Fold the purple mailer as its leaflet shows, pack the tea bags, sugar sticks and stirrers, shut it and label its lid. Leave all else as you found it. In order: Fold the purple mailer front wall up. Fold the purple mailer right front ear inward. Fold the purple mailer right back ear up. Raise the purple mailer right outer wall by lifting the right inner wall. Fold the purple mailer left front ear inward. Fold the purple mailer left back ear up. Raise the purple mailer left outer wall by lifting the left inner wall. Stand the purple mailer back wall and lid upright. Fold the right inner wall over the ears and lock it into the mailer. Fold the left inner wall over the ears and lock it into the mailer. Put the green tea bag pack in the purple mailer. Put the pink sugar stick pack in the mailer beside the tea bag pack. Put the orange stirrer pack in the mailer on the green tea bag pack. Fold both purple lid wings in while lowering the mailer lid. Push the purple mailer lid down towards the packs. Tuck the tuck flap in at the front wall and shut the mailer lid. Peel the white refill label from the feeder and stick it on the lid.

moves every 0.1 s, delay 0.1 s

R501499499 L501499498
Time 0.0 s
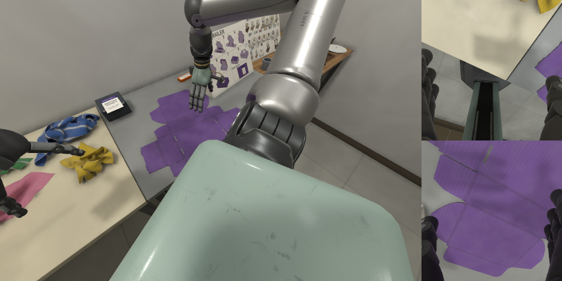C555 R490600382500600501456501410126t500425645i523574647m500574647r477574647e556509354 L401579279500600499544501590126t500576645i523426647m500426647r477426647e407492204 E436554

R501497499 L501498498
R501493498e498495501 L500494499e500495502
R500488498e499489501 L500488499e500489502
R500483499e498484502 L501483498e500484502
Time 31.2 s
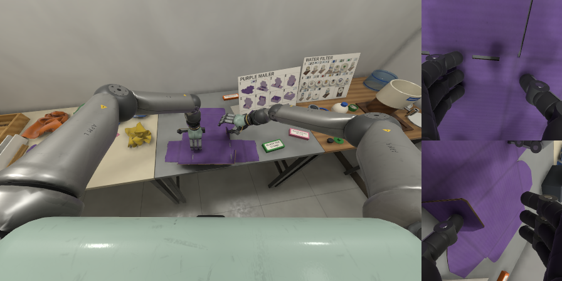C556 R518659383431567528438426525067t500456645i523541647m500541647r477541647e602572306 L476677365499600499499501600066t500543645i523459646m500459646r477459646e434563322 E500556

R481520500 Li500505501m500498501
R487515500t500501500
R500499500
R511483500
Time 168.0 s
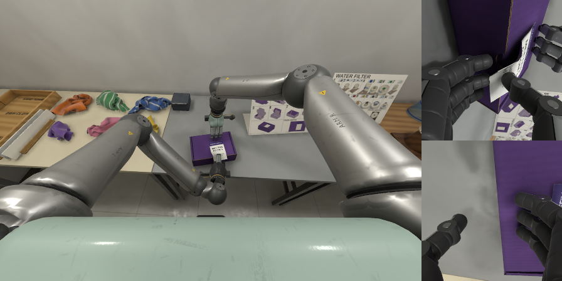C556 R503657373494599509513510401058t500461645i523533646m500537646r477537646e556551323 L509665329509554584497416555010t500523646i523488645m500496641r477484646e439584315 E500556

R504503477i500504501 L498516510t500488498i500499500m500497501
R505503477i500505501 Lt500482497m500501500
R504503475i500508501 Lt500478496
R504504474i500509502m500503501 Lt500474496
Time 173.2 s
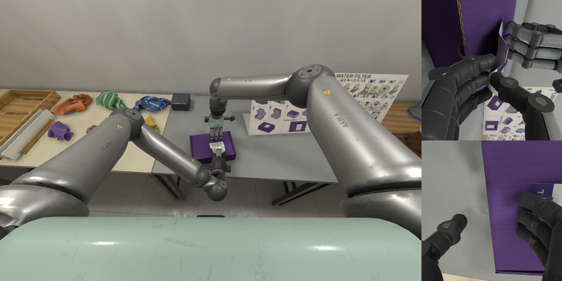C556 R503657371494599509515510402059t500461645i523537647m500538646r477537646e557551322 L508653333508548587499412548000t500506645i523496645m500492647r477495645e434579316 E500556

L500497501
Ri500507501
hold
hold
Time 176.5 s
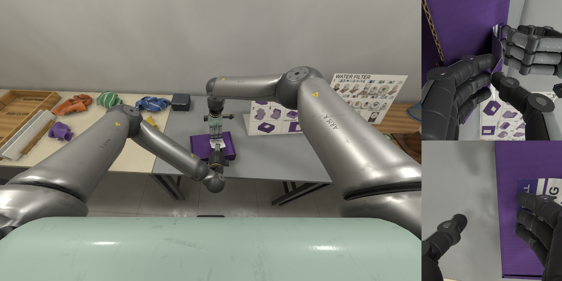C556 R503658375498600509515510402059t500461645i523537646m500537646r477537646e551552322 L507655341508545589499411545000t500508645i523494646m500493647r477494646e434576317 E500556

Lt500501500i500498500m500499500r500498500
Lt500502500m500498500
Lt500504500i500496500m500496500r500496500
Lt500508499i500493500m500492499r500493500
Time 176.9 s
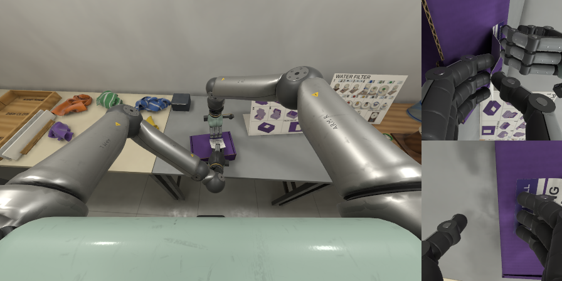C556 R503658375498600509515510402059t500461645i523537647m500537647r477537647e551552322 L507655341509545589499411545000t500509646i523493646m500491647r477492646e434576317 E500556

Lt500510499i500489500m500488499r500490500
Rr500502500 Lt500511500i500487501m500485499r500488501
Li500491501m500487499r500492500
Rm500501500 Li500496501
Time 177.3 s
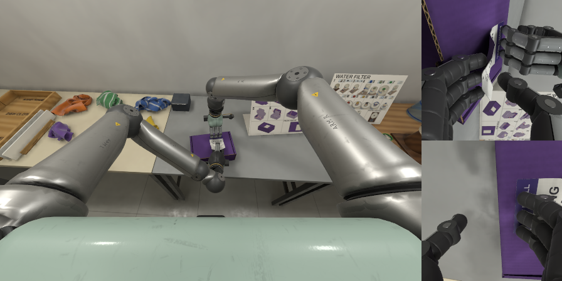C556 R503658375498600509515510402059t500461645i523538647m500538647r477537647e551551322 L507655341508545589499411545019t500518645i523483646m500481646r477483646e434576317 E500556

Rr500502500 Lt500503500m500491500
hold
hold
L500501497m500492502
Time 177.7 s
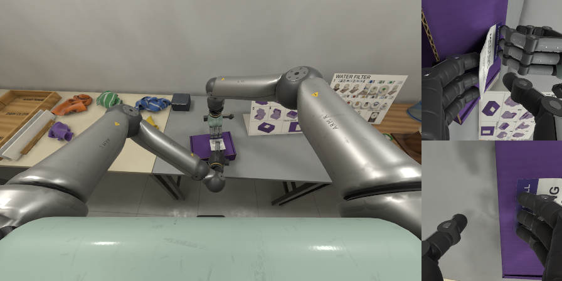C556 R503658375498600509515510402059t500461645i523538647m500538647r477537647e551551322 L507655341508545589499411545026t500523645i523479647m500479645r477479646e434576317 E500556

Ri500501500 L500500497
L500499497m500492502
Rr500503500
L500500498
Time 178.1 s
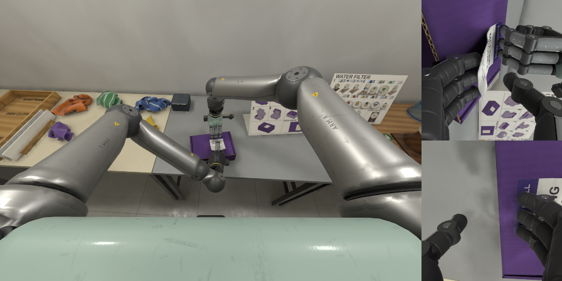C556 R503658375498600509515510402059t500461645i523538647m500538646r477538646e551552322 L507654341508545589499411545028t500523645i523479647m500477646r477479646e434576317 E500556

Rr500502501
Rr500502501
Lm500496502
L500500498
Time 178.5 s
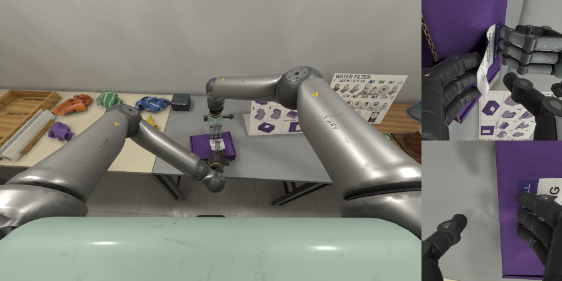C556 R503658375498600509515510402059t500461645i523538646m500538646r477538646e551551322 L507654341508545589499411545029t500523645i523479647m500476646r477479646e434576317 E500556

L500499496
L500498495m500497501
L501497494m500499500
Ri500500501 L501498492m500500499
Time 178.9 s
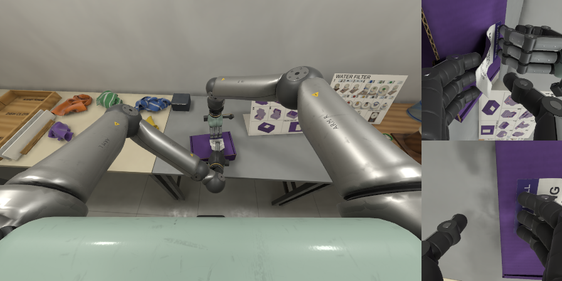C556 R503658375498600509515510402059t500461645i523538646m500538646r477538646e551551322 L507654340508545589499411545031t500523645i523479647m500474649r477479646e434576317 E500556

Rm500500501 L502499491m500502498
R500499499500500500500 L500499501m500503498
Lm500504499
Ri500499500r500499500
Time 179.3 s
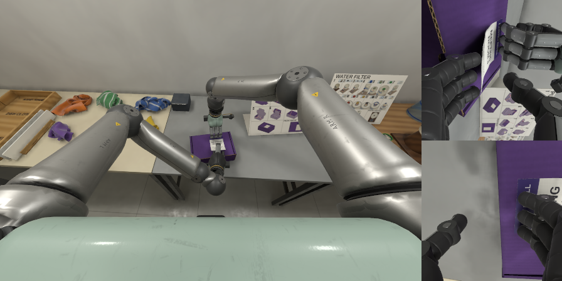C556 R502657374498600509515509401060t500461645i523538647m500539647r477539647e551551322 L507653339509545589499411545030t500523645i523479647m500475647r477479646e434576317 E500556

Rm500499499
Ri500499499r500498499
Lm500501500
R500500499 L501500498
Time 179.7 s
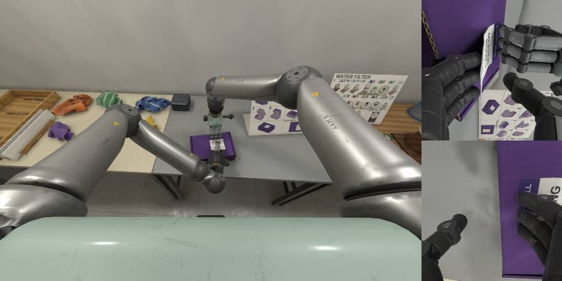C556 R502657374498600509515509402059t500461645i523538647m500538647r477539647e551551321 L507653340508545589499411545027t500523645i523479647m500478647r477479646e434576317 E500556

R500502498 L501500496
R501503498 L501499492
R501504498 L501499486
Ri500501501m500501501r500501501 L502501481499500500500t500496500i500503500m500503500r500502501
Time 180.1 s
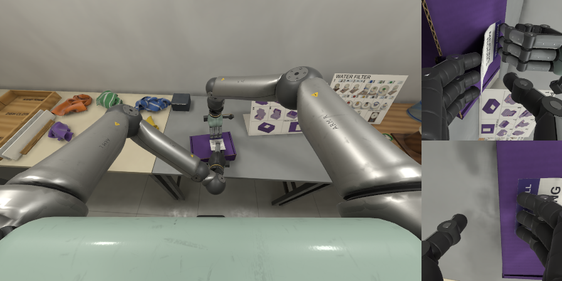C556 R502658374498600509515509402058t500461645i523537646m500537646r477537646e551552322 L507653338509545589499411545026t500523645i523479647m500479647r477479646e434576317 E500556

Rr500501501 L503504478498500500500t500495500i500504500m500505500r500504501
Ri500502501 L504510475497500500500r500505500
L504517475495500500500t500494498i500504499m500503499r500503499
Rm500502501 L503524481494500499500t500499500i500501500m500501500
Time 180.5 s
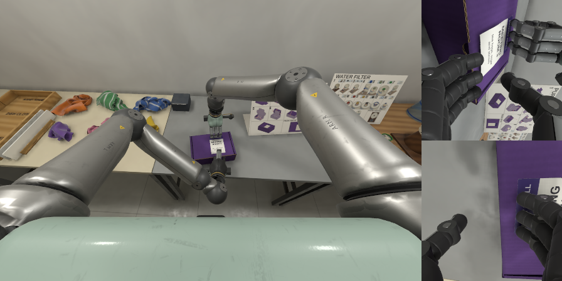C556 R503658375498600508515509401058t500461645i523537646m500537646r477537646e551552322 L509656329509547588499412548019t500519645i523482647m500482647r477482647e437580316 E500556

Ri500502501 L502529491493500499500r500501500
L500527499494500499500
Ri500503501 L499520505496500500500
Rr500501501 L499511507498500500500
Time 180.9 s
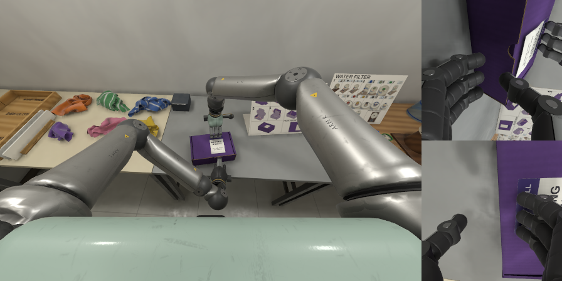C556 R503658375498600508515509401058t500461645i523537647m500537647r477537647e551552322 L509667324509555583498417556017t500518645i523483647m500483647r477483647e437587313 E500556

L499505507
Rr500501501 L500501504
Rm500502500
hold
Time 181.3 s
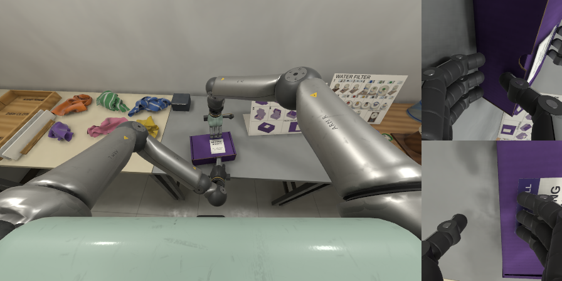C556 R503658375498600508515508401059t500461645i523537647m500537647r477537647e551552322 L509671327509557582498418557017t500518645i523483647m500483647r477484647e436588312 E500556

Ri500503500
Rm500502500r500502500
hold
R501504497
R501504491 Lt500502500
R502504485
R503504484i500504501
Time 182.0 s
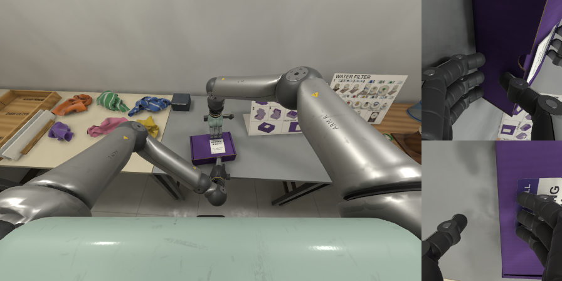C556 R503658374498600508515509401059t500461645i523537646m500537646r477537646e552552322 L509671327509557582498418557016t500517645i523483647m500483647r477484647e436588312 E500556

R503503487
R502503491 Lt500503501
Rr500503501
Ri500505501
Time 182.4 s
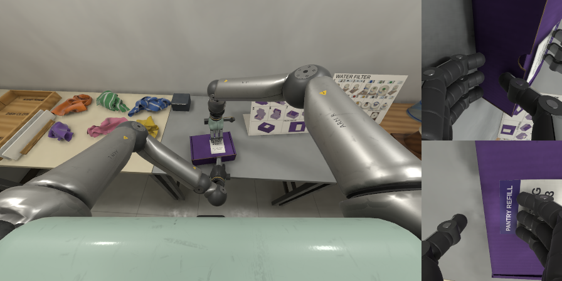C556 R503658369498600509515509402059t500461645i523537646m500537646r477537646e555551322 L509671327509557582498418557016t500517644i523483647m500483647r477484647e435588312 E500556

Rr500504501
R500503496m500502501
R502504489m500502501 Lt500503501
R503504481r500504500
R504504477i500505500r500504500 Lt500504502
